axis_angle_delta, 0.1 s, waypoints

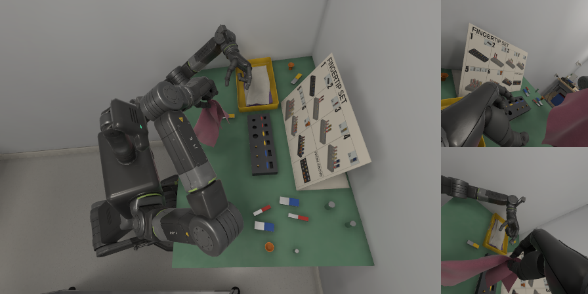R 419 -10 322, 31 -3 -95, 57 80 16, 0, tips 15 42 124, 16 57 125, 7 45 63, -10 43 56, -22 41 51. L 567 122 197, -61 -71 -35, -76 65 0, 44, tips 15 -6 124, 15 -88 126, 6 -43 74, -10 -40 66, -21 -39 60. Base. Camera 366 -441 846, 5 46 -89, 92 -38 -14

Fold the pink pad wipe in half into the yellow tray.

right position: -0.6 -0.4 -0.3; rotation: 0.04 0.04 1.00 8.5; thumb: 0.0 0.7 -0.2; index: 0.1 -0.7 -0.2; middle: 0.0 0.0 0.0; ring: -0.1 0.0 0.0; little: 0.0 0.0 0.0
left position: 0.4 -1.0 0.1; rotation: -0.01 0.37 -0.93 0.6; gripper: 4.5; thumb: 0.0 0.0 0.0; index: 0.0 0.0 0.0; middle: 0.0 0.0 0.0; ring: 0.0 0.0 0.0; little: -0.1 -0.1 -0.1
base: 0.1 0.0 0.0
